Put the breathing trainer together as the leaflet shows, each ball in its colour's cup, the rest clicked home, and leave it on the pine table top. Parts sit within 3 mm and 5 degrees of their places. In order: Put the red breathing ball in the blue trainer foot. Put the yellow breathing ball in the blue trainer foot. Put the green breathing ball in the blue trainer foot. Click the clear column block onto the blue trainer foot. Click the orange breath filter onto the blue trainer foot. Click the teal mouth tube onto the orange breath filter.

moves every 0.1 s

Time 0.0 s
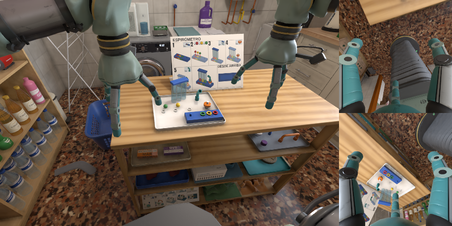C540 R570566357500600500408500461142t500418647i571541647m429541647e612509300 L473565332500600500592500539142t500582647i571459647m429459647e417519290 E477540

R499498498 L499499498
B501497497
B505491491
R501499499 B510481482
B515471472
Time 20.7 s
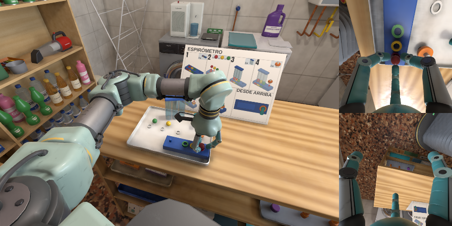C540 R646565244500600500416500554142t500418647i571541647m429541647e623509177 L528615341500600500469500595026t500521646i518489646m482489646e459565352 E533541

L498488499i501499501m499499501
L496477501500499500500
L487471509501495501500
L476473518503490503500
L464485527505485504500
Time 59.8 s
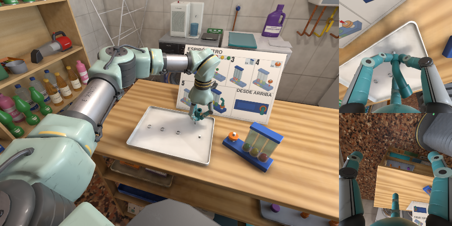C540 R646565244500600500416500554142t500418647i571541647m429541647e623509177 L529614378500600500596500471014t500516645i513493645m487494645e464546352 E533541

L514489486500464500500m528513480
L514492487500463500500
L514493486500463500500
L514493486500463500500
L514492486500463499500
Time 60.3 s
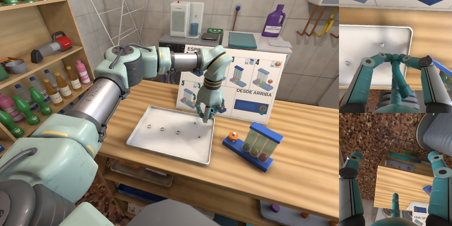C540 R646565244500600500416500554142t500418647i571541647m429541647e623509177 L536610372500600500596500526014t500516645i514493645m487494645e469546351 E533541

L514493486500463499500
L514493486500463500500
L514493486500463500500
L515492486500463500500e517506497
L514492486500463500500
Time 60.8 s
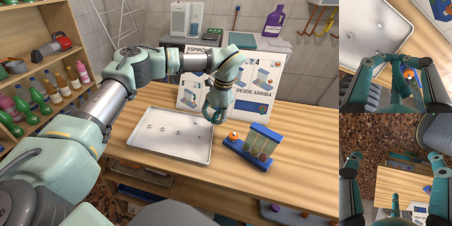C540 R646565244500600500416500554142t500418647i571541647m429541647e623509177 L544607365500600500561500579014t500516645i514493645m487494645e474547350 E533541

L514493486500463500500
L514492487500463499500
L514493486500463499500
L514492486500463500500
L514493486499463500500i472517478m528512481
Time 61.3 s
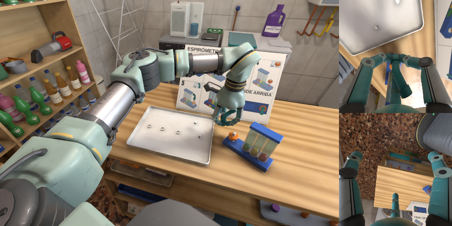C540 R646565244500600500416500554142t500418647i571541647m429541647e623509177 L551604359500600500508500600014t500516645i514493645m487494645e481548349 E533541

L514492486499463500500
L514493487500463499500
L514493486500463500500
L513495487500464500500
L510504489500473500500
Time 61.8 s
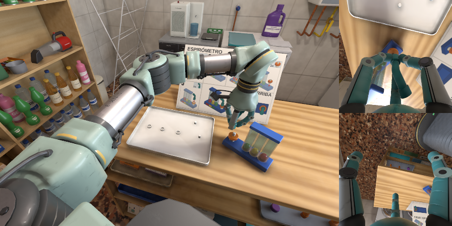C540 R646565244500600500416500554142t500418647i571541647m429541647e623509177 L558602353500600500452500588014t500516645i514493646m488493645e488549347 E533541

L505513494500483500500
L501514497500492500500
hold
hold
hold
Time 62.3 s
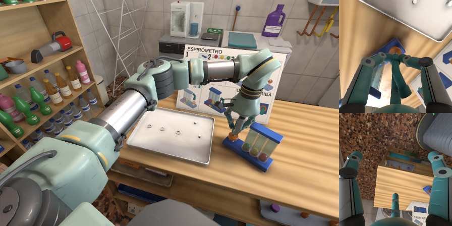C540 R646565244500600500416500554142t500418647i571541647m429541647e623509177 L560606352500600500439500579014t500516645i514493646m488493645e489553346 E533541

hold
L500502499500500502500i471516477
L501507500500499504500
L501510500500499504500
L500510499
L499510499
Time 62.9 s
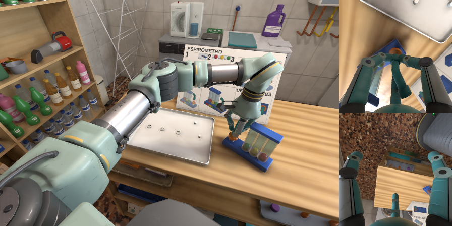C540 R646565244500600500416500554142t500418647i571541647m429541647e622509177 L560609352496600500438497578014t500515645i514493646m488493645e492554345 E533541

L498510499
L498510500
L498512500
hold
L499510499500500501500i471516478m527515479
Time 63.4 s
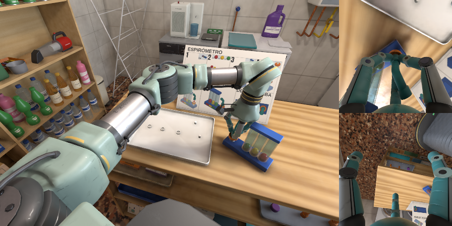C540 R646565244500600500416500554142t500418647i571541647m429541647e623509178 L561611353497600500438497578014t500515645i514493645m488493644e493556346 E533541

L499506499
L498502499
L498499500
L498496500
L498495499
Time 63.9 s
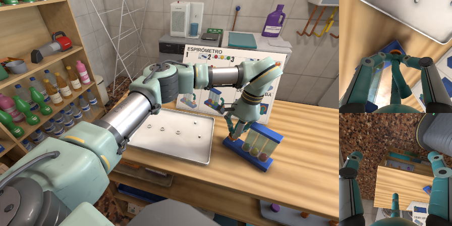C540 R646565244500600500416500554142t500418647i571541647m429541647e623509177 L560611352495600500438497578014t500515645i514493645m488494644e493555345 E533541

hold
hold
hold
hold
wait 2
L499500500
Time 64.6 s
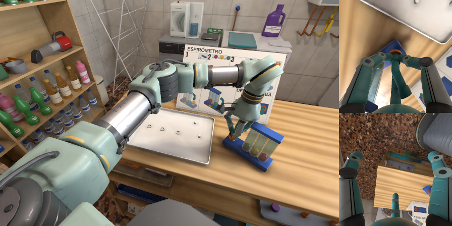C540 R646565244500600500416500554142t500418647i571541647m429541647e622509177 L560610352495600500438497578014t500515645i514493645m488494644e492554345 E533541

L498502500t500484491i477513485m521512486
Lt500494497i491505496m508504496
Lt500501500i501500500m499500500
Lt500502500i502499500m499499500
Lt500503500i502498500m498499500
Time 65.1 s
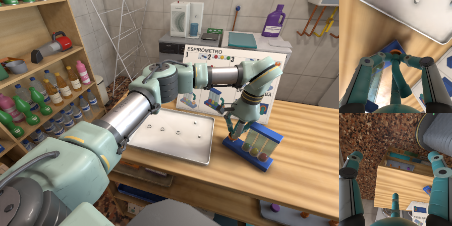C540 R646565244500600500416500554142t500418647i571541647m429541647e623509177 L560611352495600500438497578018t500518645i516492646m486493645e492555345 E533541

Lt500503500i503498500m497498500
L499500499t500506501i506496500m493496501
Lm493495501
Lt500504501
Li502498501m497498501
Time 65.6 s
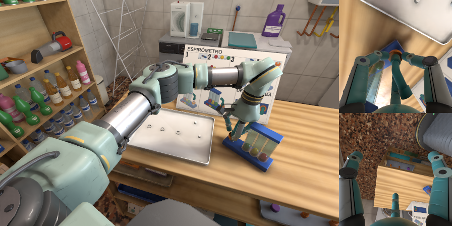C540 R646565244500600500416500554142t500418647i571541647m429541647e622509177 L560611352495600500438497578033t500524646i522488646m479488646e492555345 E533541

L498497500t500504501i502498501m497498501
L498488500
L498478500t500505500i504498500m496498500
L499469499t500504500i503498500m497498500
L498466499i503498500m497498500
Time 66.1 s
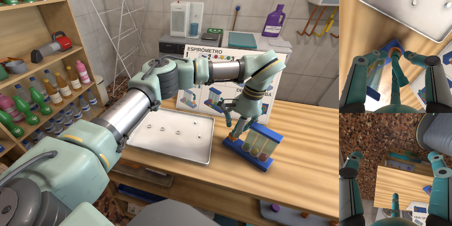C540 R646565244500600500416500554142t500418647i571541647m429541647e622509177 L560605352495600500438497578043t500530647i525486647m475485646e492551345 E533541

L499464499t500505500i505497500m495497500e505480496
L498463500e504480496
L497457501
L495449503
L492443505
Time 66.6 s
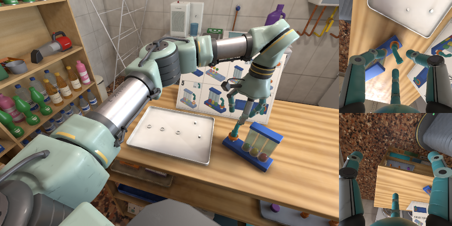C540 R646565244500600500416500554142t500418647i571541647m429541647e622509177 L560587352495600500438497578053t500535647i530483647m470483647e493539343 E533541

L491440506
L490438508
L490438508
L490438509
L489442508
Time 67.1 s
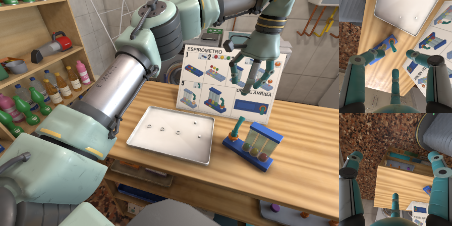C540 R646565244500600500416500554142t500418647i571541647m429541647e623509177 L556563356495600500438497578054t500535647i530483647m470483647e493519337 E533541

L488462509
L488488510
L490518508
L494537505
L497547501
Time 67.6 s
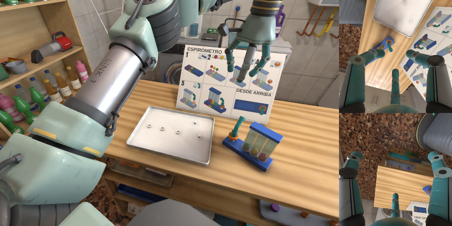C540 R646565244500600500416500554142t500418647i571541647m429541647e623509177 L552557360495600500438497578054t500535647i530483647m470483647e491517337 E533541

L498548499
L498542498
L498533499e498529511
L499519499
hold
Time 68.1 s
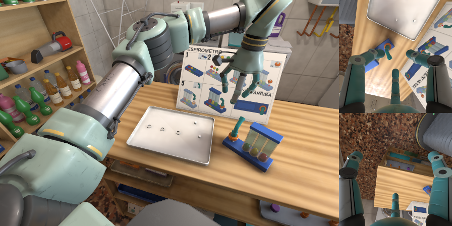C540 R646565244500600500416500554142t500418647i571541647m429541647e623509177 L552574360495600500438497578054t500535647i530483647m470483647e488530343 E533541

hold
L498499499
hold
hold
hold
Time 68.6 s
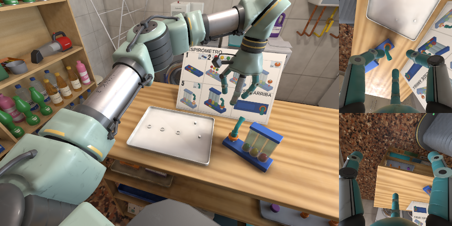C540 R646566244500600500416500554142t500418647i571541647m429541647e623509177 L552575360495600500438497578054t500535647i530483647m470483647e488531344 E533541

hold
hold
hold
hold
hold
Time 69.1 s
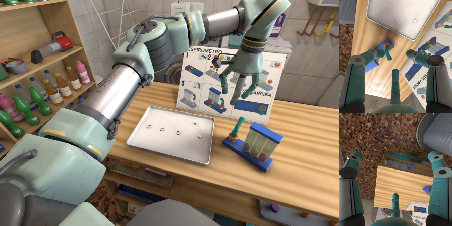C540 R646566244500600500416500554142t500418647i571541647m429541647e623509177 L552575360495600500438497578054t500535647i530483647m470483647e488531344 E533541

done
